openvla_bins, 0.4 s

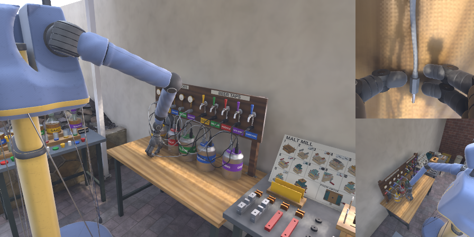R -196 294 1801, -17 91 38, -61 21 -76, 22, tips 0 -23 158, 15 22 160, -15 22 160. Base. Camera 845, 2 -95 -31

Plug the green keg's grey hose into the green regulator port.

128 128 128 128 128 128 20 128 133 128 128 123 128 128 122 128 128 128 128
